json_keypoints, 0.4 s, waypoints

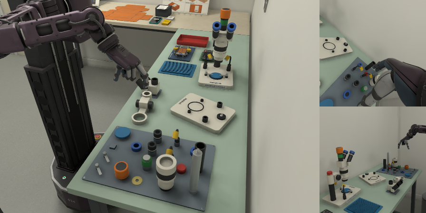R 464 -298 264, 0 0 -100, 100 0 0, 81, tips 13 -11 103, 20 89 104, 5 90 105, -9 33 56, -18 32 51. Base. Camera 772 -895 651, -27 76 -59, 94 34 0
{"arm": {"points": [463.7, -298.2, 383.6, 413.3, -298.6, 263.7, 513.9, -298.4, 263.6], "thumb": [12.6, -10.6, 103.2], "index": [19.8, 88.9, 104.3], "middle": [5.2, 89.6, 105.3], "ring": [-8.5, 33.4, 56.0], "little": [-18.2, 32.2, 50.5]}, "base": [0.0, 0.0, 0.000]}

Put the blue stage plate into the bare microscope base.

{"arm": {"points": [463.0, -301.2, 383.2, 412.5, -301.2, 263.3, 513.1, -301.1, 263.1], "thumb": [12.5, -10.3, 103.3], "index": [19.9, 89.0, 104.3], "middle": [4.8, 89.6, 105.3], "ring": [-8.5, 33.4, 56.1], "little": [-17.7, 32.3, 50.7]}, "base": [-16.3, 26.3, 0.061]}
